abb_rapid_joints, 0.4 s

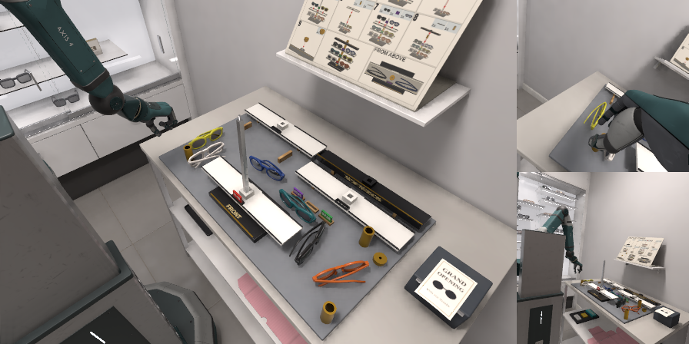R joints 75 25 141 -29 18, 193 -414 144, 21 -7 -98, 1 -100 7, 13, tips 15 28 125, 15 68 127, 6 43 81. Torso joints 719. Base. Camera -583 -163 712, 55 -44 -71, -65 -76 -3
MoveAbsJ [75.4,25.4,141.5,-29.5,17.9], vmax, fine, tool0;
g_MoveTo 12.9;
Set_thumb [14.9,27.8,125.5];
Set_index [15.4,68.5,127.2];
Set_middle [6.3,42.8,81.1];
Set_torso [718.7];
Set_base [0.0,0.0,0.0];

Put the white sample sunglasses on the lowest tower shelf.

g_MoveTo 96.0;
Set_thumb [14.8,-12.1,122.6];
Set_index [21.3,106.0,124.0];
Set_middle [4.3,99.3,126.5];
